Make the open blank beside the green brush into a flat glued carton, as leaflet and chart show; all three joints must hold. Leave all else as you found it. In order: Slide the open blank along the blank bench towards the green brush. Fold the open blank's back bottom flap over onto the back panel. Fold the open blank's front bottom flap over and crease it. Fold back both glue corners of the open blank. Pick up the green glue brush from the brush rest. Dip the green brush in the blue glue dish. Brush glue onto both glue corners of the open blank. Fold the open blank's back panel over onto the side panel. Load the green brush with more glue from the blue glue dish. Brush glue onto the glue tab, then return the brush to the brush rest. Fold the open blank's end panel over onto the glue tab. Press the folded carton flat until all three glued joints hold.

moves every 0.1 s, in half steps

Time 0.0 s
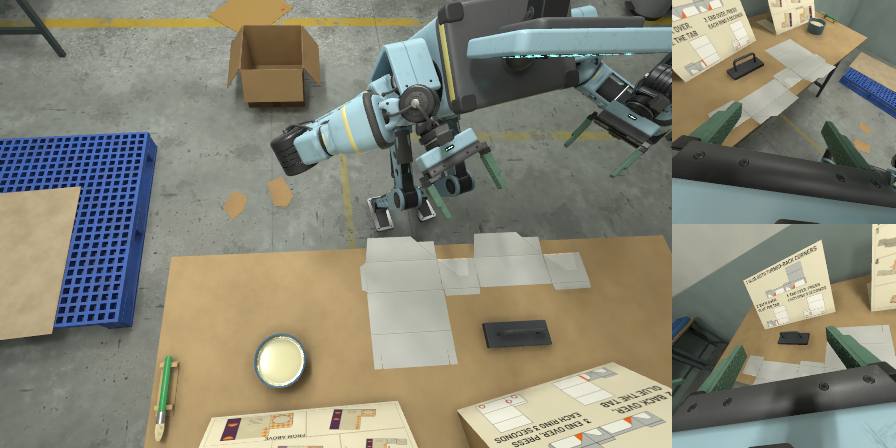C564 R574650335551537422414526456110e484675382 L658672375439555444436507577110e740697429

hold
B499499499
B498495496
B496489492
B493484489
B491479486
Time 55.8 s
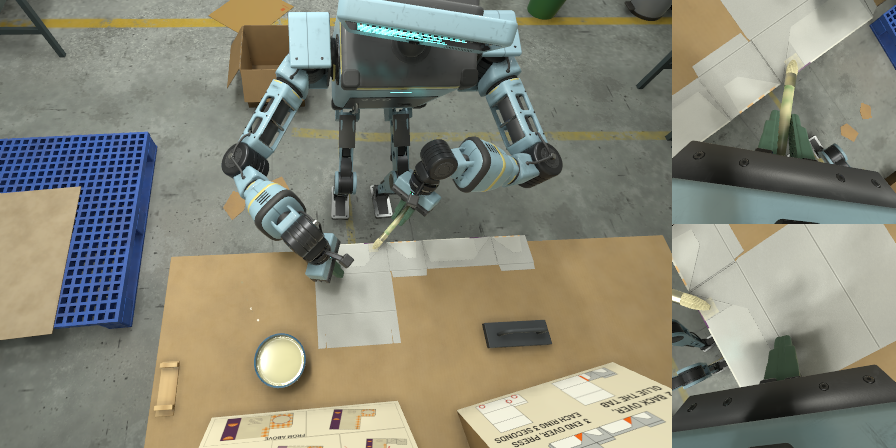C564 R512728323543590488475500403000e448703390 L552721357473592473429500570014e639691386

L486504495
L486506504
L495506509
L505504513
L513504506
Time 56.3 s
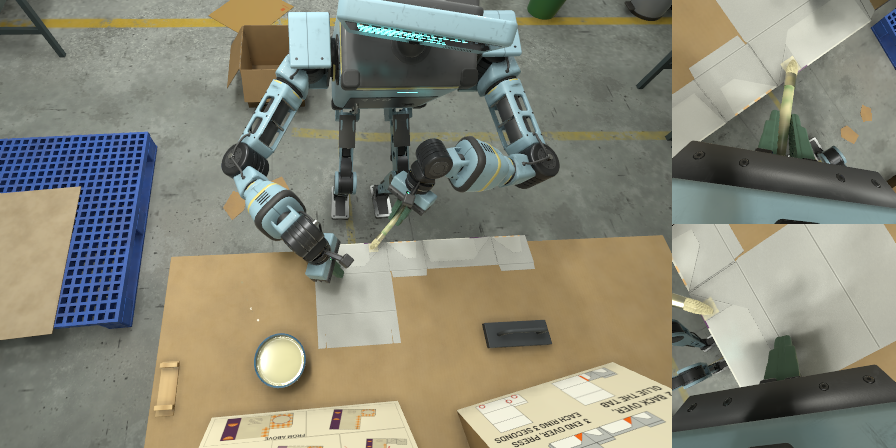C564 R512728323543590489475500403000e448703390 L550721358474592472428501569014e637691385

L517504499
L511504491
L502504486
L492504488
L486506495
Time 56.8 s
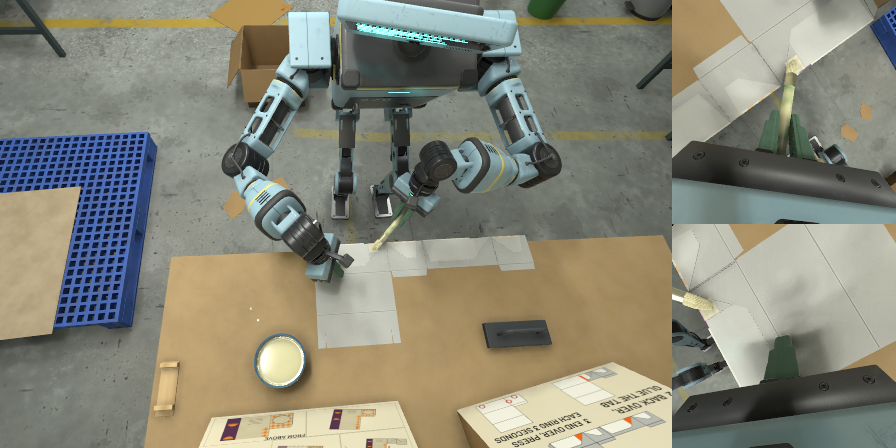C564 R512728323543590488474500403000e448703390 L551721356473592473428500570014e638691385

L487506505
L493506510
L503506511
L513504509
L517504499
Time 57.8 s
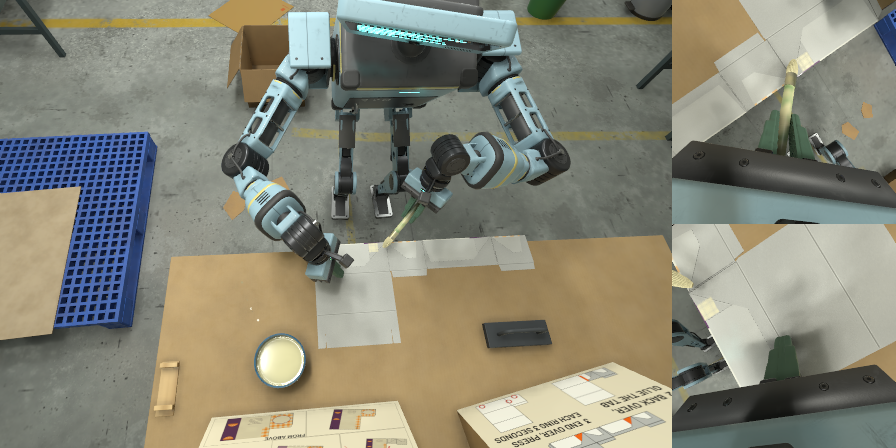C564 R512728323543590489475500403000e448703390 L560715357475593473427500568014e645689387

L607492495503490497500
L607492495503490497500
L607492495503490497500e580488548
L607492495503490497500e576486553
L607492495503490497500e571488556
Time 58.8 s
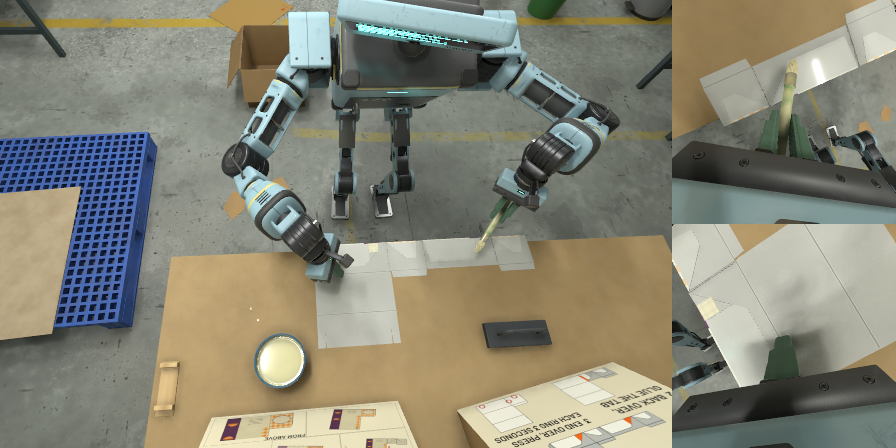C564 R512728323543590489475500403000e448703390 L618710355483595474415500553014e682684415

L532496497
L510500498
hold
hold
L501514523
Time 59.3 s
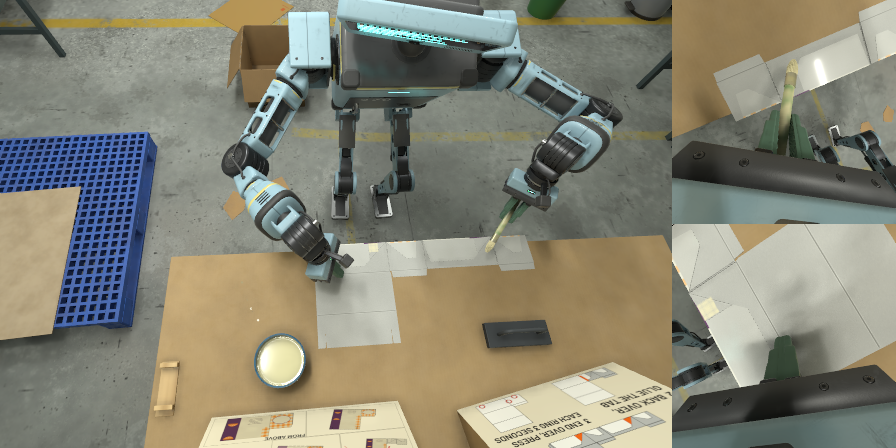C564 R512728323543590489475500403000e448703390 L622710355484595474415500552014e684684418

L502528545
L504538544
L502542531
L501536517501498499500
L499522504
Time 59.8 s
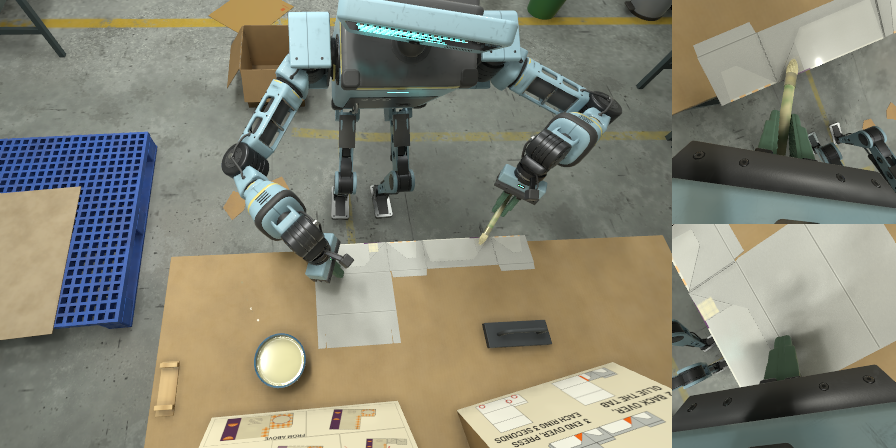C564 R512728323543590489475500403000e448703390 L622719364484595474415500552014e688686426

L493512502
L489510506
L492508512e501492499
L501506514e506492508
L512506508
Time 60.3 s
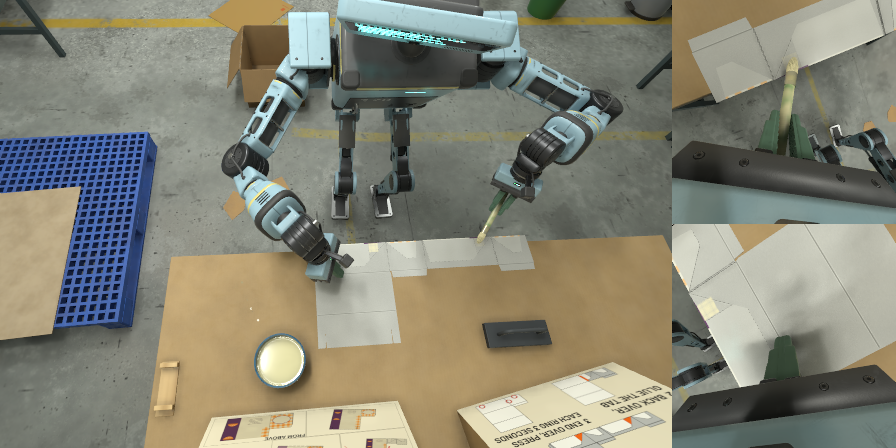C564 R512728323543590489475500403000e448703390 L621720366484595472414501551014e689686427

L517504499
L512504492504500498500
L502504486
L492504488
L486506495
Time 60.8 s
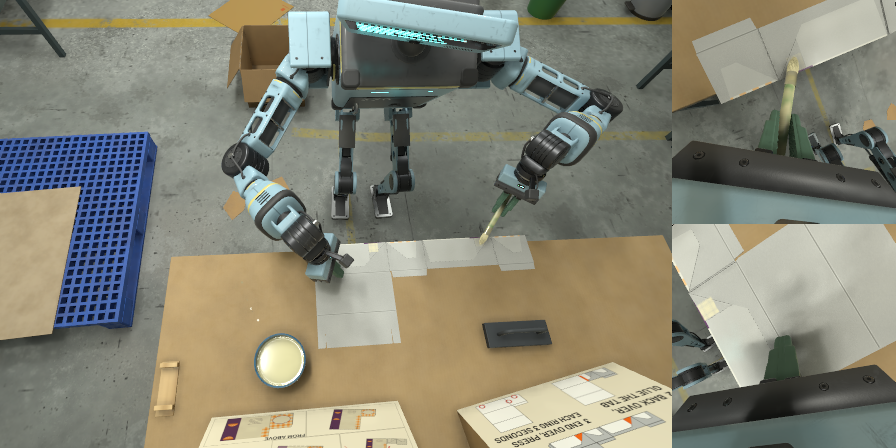C564 R512728323543590488475500403000e448703390 L623720365484595473414500552014e689686427

L486506504
L492506512
L502504513
L513504509
L517504499
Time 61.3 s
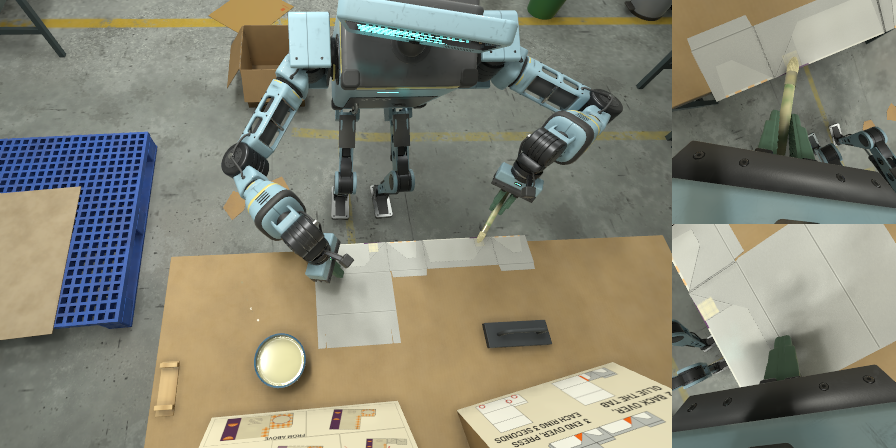C564 R512728323543590488475500403000e448703390 L622720367484595473414500552014e689686428

L514504491
L501504487
L491504486
L486506495
L485506505
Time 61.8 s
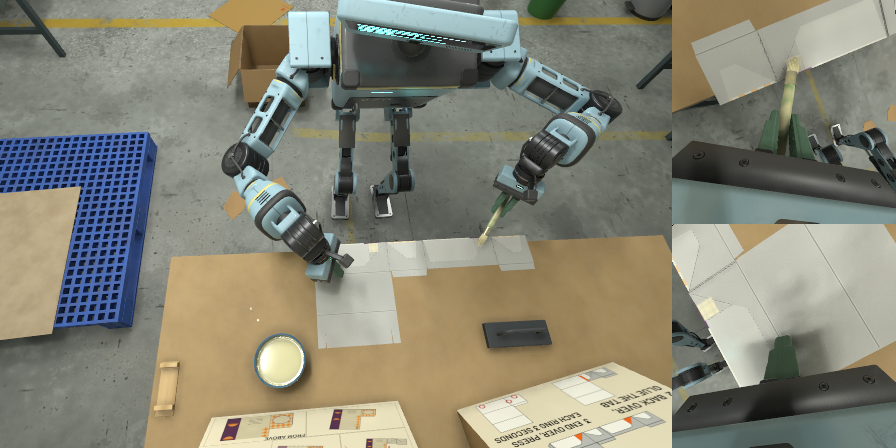C564 R512728323543590488475500403000e448703390 L622720365485595473414501551014e688686426

L492506512
L504506514
L515504508
L517504499
L511504491
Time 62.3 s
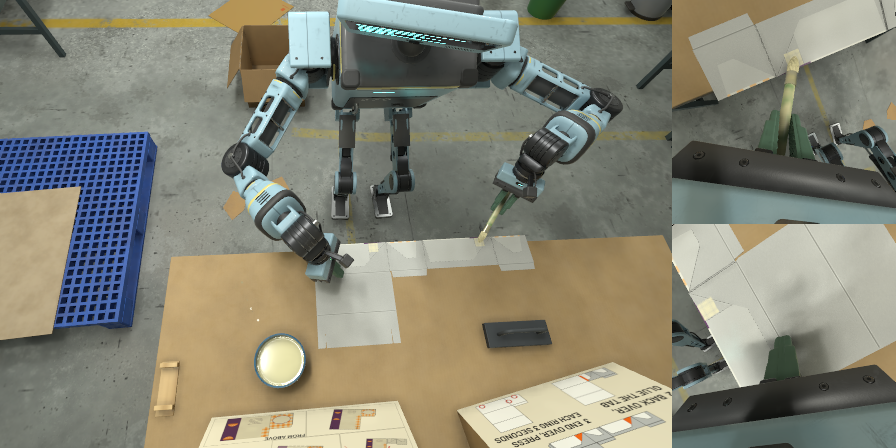C564 R512728323543590488475500403000e448703390 L623720367484595473415500552014e690686429

L502504486
L492504488
L486506495
L486506504
L492506512
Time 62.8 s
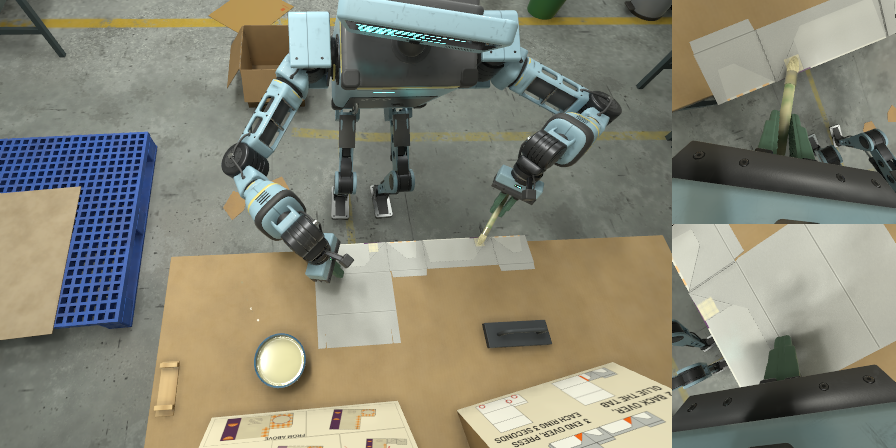C564 R512728323543590488475500403000e448703390 L622720365485595472414501551014e688687426

L502506513
L513504509
L517504499
L512504489
L502504486
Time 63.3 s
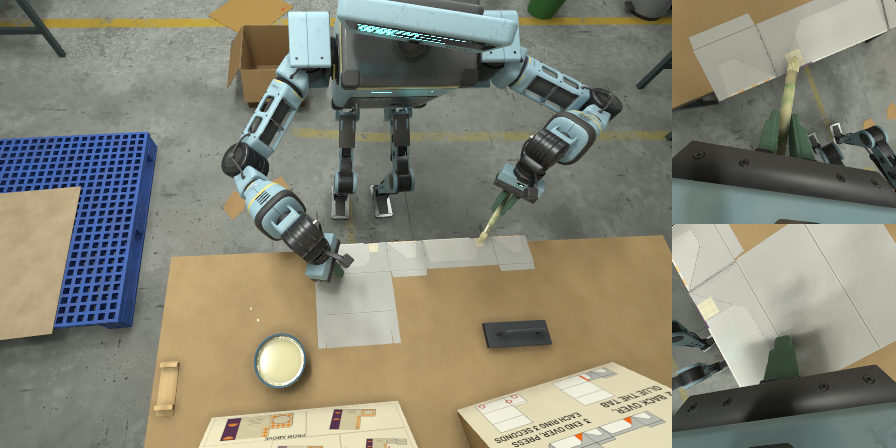C564 R512728323543590488475500403000e448703390 L623721366483595473415500552014e689686429

L492504488
L484504497
L485504505
L493504510
L505504513
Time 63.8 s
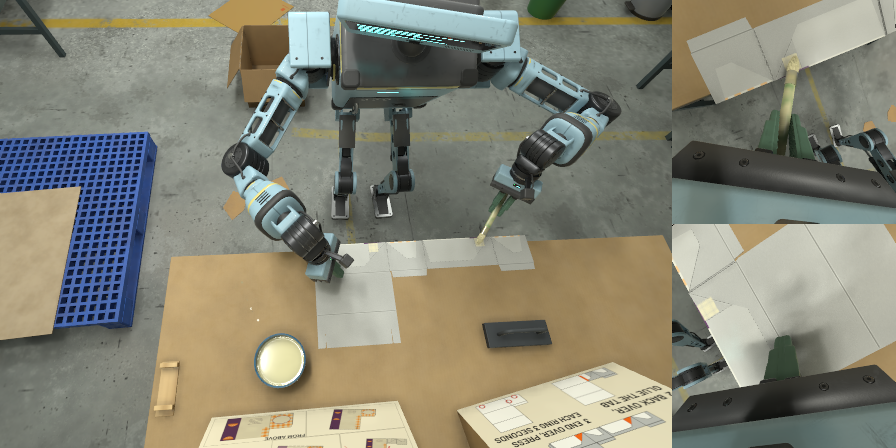C564 R512728323543590489475500403000e448703390 L621721366485595472414501551014e688687427

L513504506
L517504499
L511504491
L502504486
L491504489
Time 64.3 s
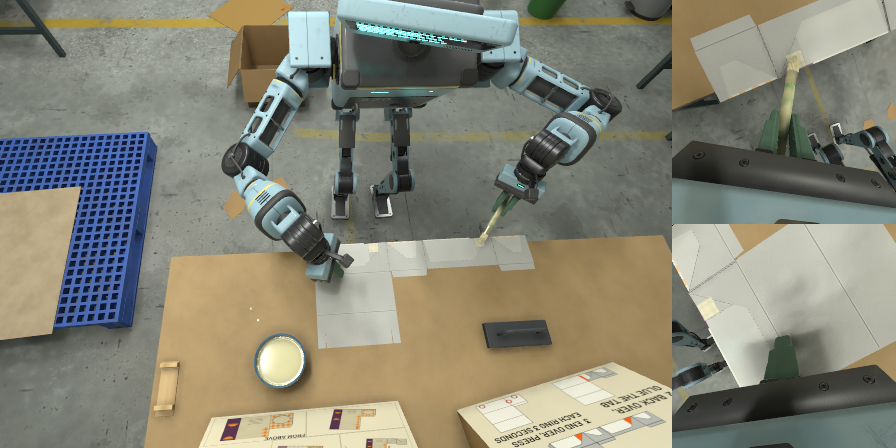C564 R512728323543590488475500403000e448703390 L623721365484595473415500552014e689687428

L484506497
L486506504
L491502510
L496484507e500488494
L500464494e494480483
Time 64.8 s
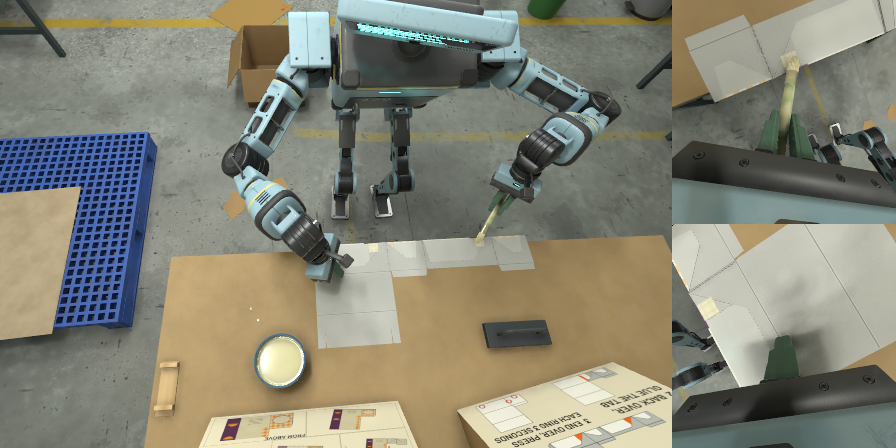C564 R512728323543590489475500403000e448703390 L621720366485595473414501551014e688686426

L501454469506502497500
L505460450510500495500
L503472452507500495500
L502482464503500497500
L502490480501500499500
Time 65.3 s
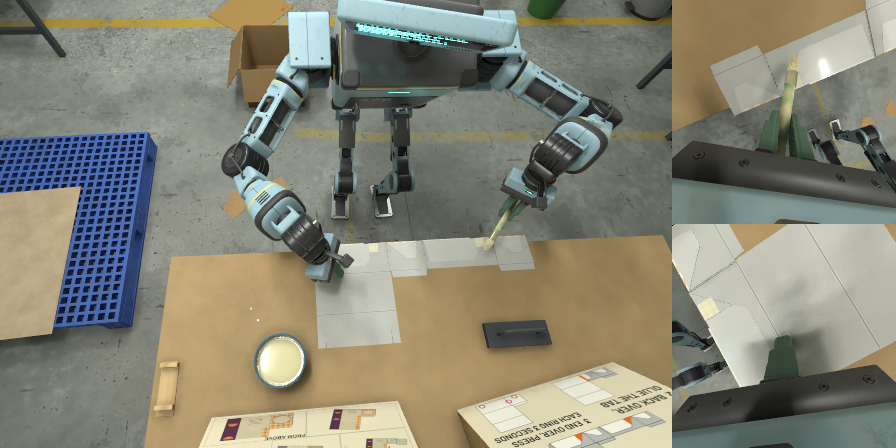C564 R512728323543590489475500403000e448703390 L622710356487597479414500552014e682683416

hold
hold
hold
hold
L500502500
